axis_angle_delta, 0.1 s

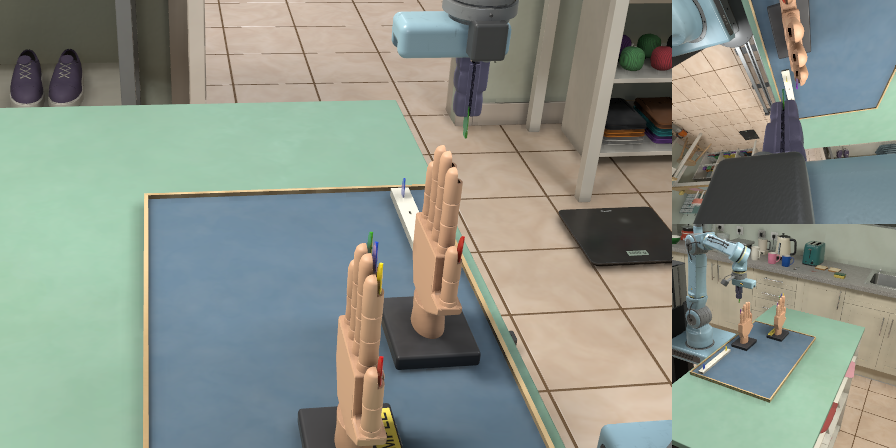R 387 -125 275, 0 0 -100, 100 1 0, 1. Camera 676 782 688, -15 -85 -51, -99 15 5

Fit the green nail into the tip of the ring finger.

position: 1.2 1.0 0.4; rotation: 0.90 0.43 0.06 0.2; gripper: 0.0
